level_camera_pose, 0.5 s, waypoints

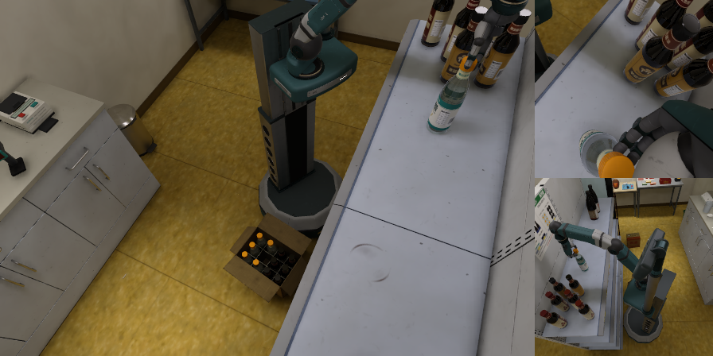R 448 612 688, -35 80 -49, 47 60 64, 33, tips 16 21 124, 22 71 126, 4 68 125. Base. Camera 2104, -8 85 53, 100 10 0
R612653422465580451547560564033t500500500i500500500m500500500 B500500500

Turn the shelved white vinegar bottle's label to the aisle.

R612653422469580449542560568019t500503500i500497500m500499500
